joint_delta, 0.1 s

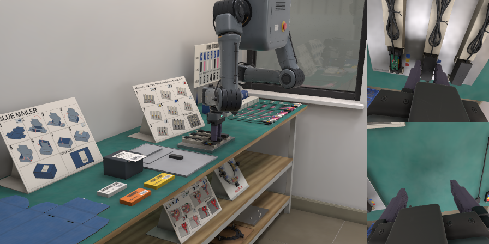R joints -30 -8 14 125 -3 -95 -13, 250 -300 911, 0 0 -100, 0 -100 0, 94. L joints -11 15 -48 106 -41 -87 89, 181 22 842, 0 0 -100, -1 -100 0, 30. Torso joints 587. Base. Camera -739 2018 1476, 47 -85 -25, -87 -49 1

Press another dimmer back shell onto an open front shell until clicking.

L500499500500500499500508 B500500500
